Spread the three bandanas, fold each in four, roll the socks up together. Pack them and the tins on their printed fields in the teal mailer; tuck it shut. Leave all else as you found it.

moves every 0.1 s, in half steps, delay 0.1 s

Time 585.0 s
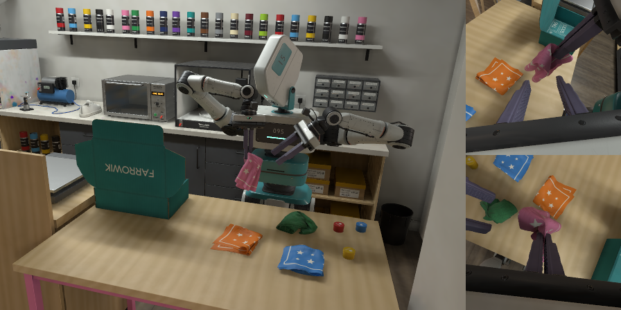C518 R522623608500593462400500498004e455557669 L548618600425566506482471594054e670593604

R498504497500518500500 L484496499476524508500
R499502496500518500500 L484496499476524508500
R499502496500516500500e517486499 L487498500478520507500
R498502497500514500500 L488500501479518506500
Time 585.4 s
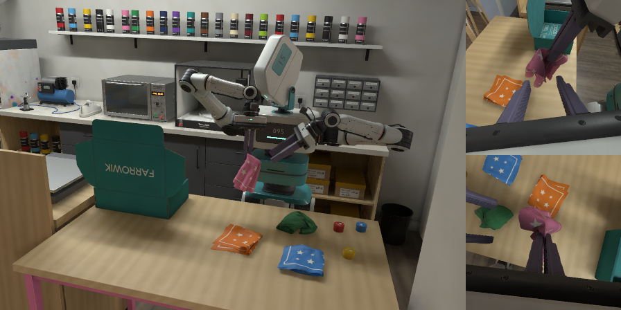C518 R522623607495593463401500511004e458555667 L544617600423563507500489599054e669595602

R500502497500510500500 L491498502484514505500
R500502497500506500500 L494498499490510503500
hold
L497500500
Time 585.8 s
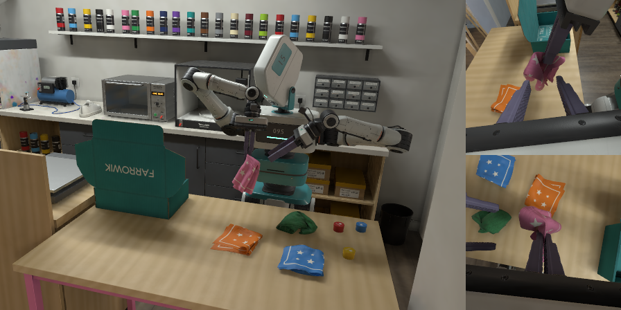C518 R522624606493593463402500518004e461553667 L543617600422562508510500599054e668596601

hold
L500500500
hold
hold
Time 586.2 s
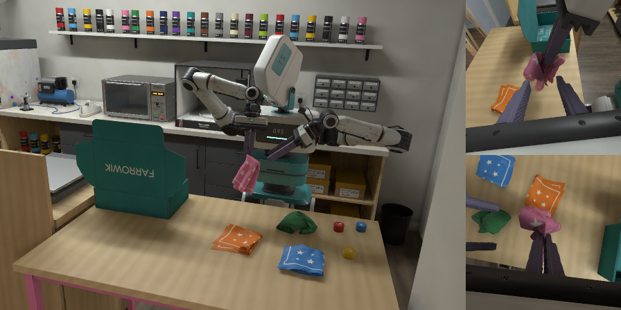C518 R522624606493593463402500518004e461553667 L542617600422562508510500599054e667596601

hold
L501500502
hold
hold
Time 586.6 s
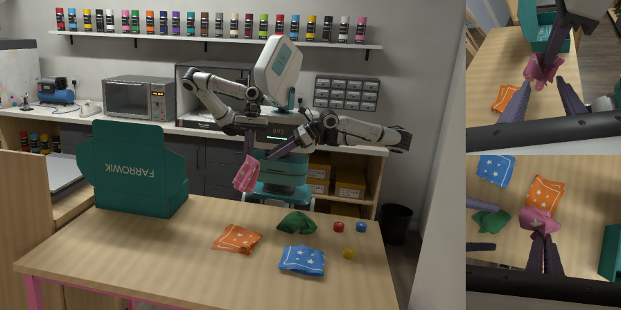C518 R522624606493593463402500518004e461553667 L543617601422562508510500600054e667596601

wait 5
L496498495499506498500
L493498490498512494505
L486498485498518491500
L481498482497524490510
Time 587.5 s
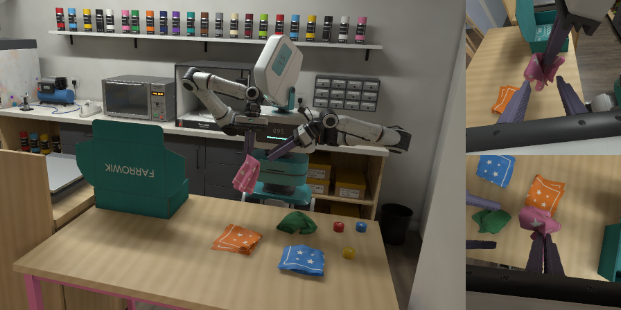C518 R522624606493593463402500518004e461553667 L542617600423563511514500599054e665596600

L481498479496528488500
L481498479496528488505
L481498482496526488500
L481502485497524490500
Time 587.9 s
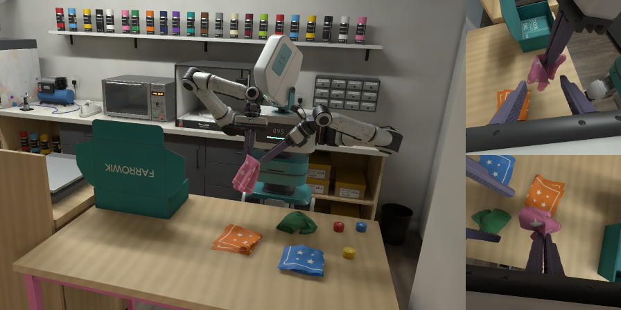C518 R522624606493593463402500518004e461553667 L538616595433570524534501594069e653595593

L481510495497516492500
L481518502498506497500
L482520506
L482522506500500500500
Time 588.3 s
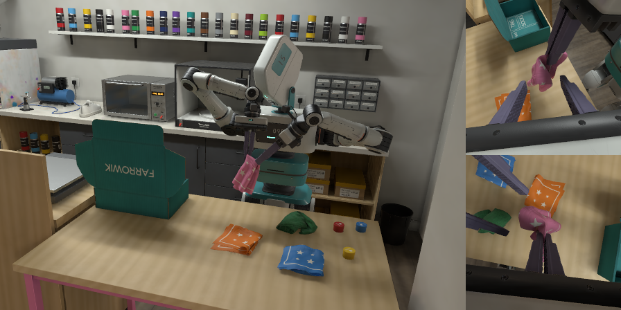C518 R522624606493593463402500518004e461553667 L534618594440574531546500589069e643594590

L482522509e490500497
L482520509
L486516508
L491512504
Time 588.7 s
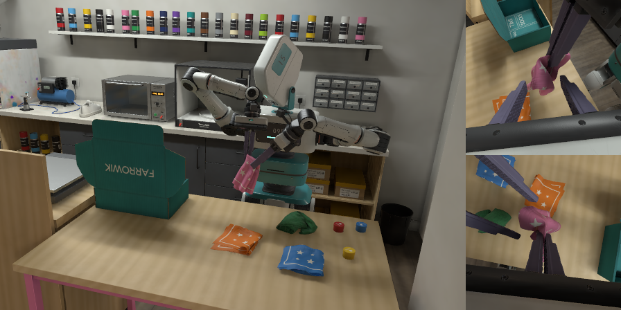C518 R522624606493593463402500518004e461553667 L530623596441574531546500589069e640594589

L497508502
L498502501
hold
hold
